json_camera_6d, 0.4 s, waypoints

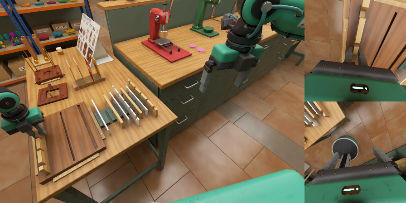R 210 -49 417, 0 70 71, 98 -16 15, 110. L -480 137 581, 0 70 71, 82 -40 40, 19. Base. Camera 570, 0 -70 -72
{"right": {"position": [0.210, -0.049, 0.417], "rotation": [-0.221, -0.697, 0.683, 0.975, -0.157, 0.155], "gripper": 0.110}, "left": {"position": [-0.480, 0.137, 0.581], "rotation": [-0.570, -0.588, 0.573, 0.821, -0.405, 0.402], "gripper": 0.019}, "base": [0.000, 0.000, 0.000]}

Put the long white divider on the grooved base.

{"right": {"position": [0.210, -0.049, 0.416], "rotation": [-0.221, -0.697, 0.682, 0.975, -0.157, 0.155], "gripper": 0.110}, "left": {"position": [-0.463, 0.096, 0.555], "rotation": [-0.571, -0.588, 0.573, 0.821, -0.405, 0.402], "gripper": 0.019}, "base": [0.000, 0.000, 0.000]}
